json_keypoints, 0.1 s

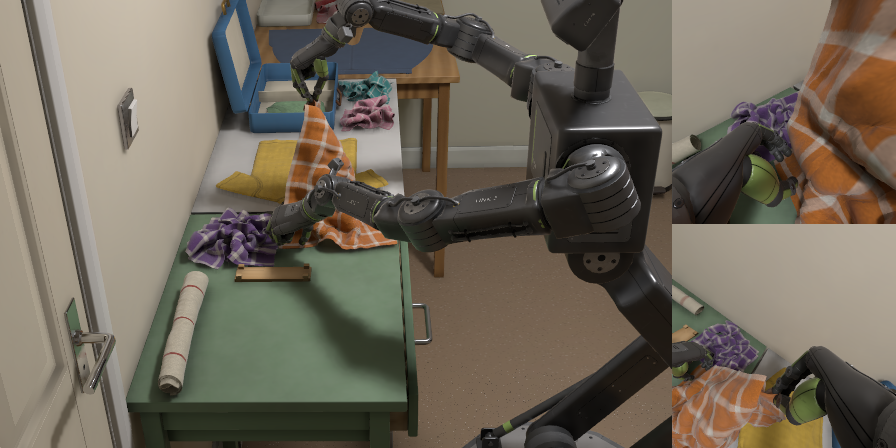R 544 -398 1070, 1 0 -100, 100 -1 1, 0, tips 14 35 123, 23 45 124, 6 46 125, -10 43 56, -22 42 51. L 586 -238 797, 2 -35 -94, -98 17 -8, 29, tips 15 -25 124, 24 -70 125, 6 -70 125, -10 -40 66, -21 -39 60. Base. Camera 398 1498 1828, 4 -87 -50, -100 -3 -3
{"right": {"points": [543.3, -398.3, 1190.2, 534.5, -397.7, 1070.1, 554.5, -397.8, 1070.3], "thumb": [13.9, 35.2, 123.3], "index": [23.0, 45.5, 123.9], "middle": [6.1, 45.6, 124.5], "ring": [-10.4, 42.6, 56.0], "little": [-21.9, 41.8, 51.0]}, "left": {"points": [584.2, -196.6, 909.1, 561.9, -233.8, 794.5, 610.4, -242.3, 798.5], "thumb": [15.2, -25.3, 123.9], "index": [23.8, -69.5, 125.4], "middle": [6.2, -69.9, 125.4], "ring": [-9.8, -40.3, 66.1], "little": [-21.4, -39.1, 59.6]}, "base": [0.0, 0.0, 0.000]}

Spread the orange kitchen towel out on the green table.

{"right": {"points": [544.2, -398.8, 1189.6, 535.2, -398.1, 1069.5, 555.2, -398.3, 1069.6], "thumb": [21.0, 74.4, 101.4], "index": [17.4, 29.0, 114.5], "middle": [3.1, 27.0, 112.0], "ring": [-10.1, 42.2, 56.1], "little": [-21.5, 41.7, 50.9]}, "left": {"points": [584.2, -196.3, 904.7, 561.6, -233.2, 789.9, 611.1, -241.8, 794.0], "thumb": [14.6, -24.8, 124.7], "middle": [6.2, -69.3, 124.9], "ring": [-9.8, -40.3, 66.2], "little": [-20.5, -38.5, 59.3]}, "base": [-0.1, 0.1, 0.000]}
